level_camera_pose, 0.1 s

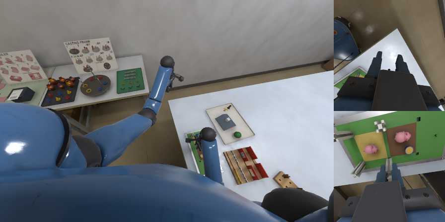R 209 766 197, 1 100 0, 22 0 -98, 15. L 13 599 567, 5 99 11, 53 -12 84, 36. Base. Camera 850, 0 85 53, 100 0 0
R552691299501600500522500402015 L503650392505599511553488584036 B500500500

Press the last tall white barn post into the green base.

R552691299500600500522500402000
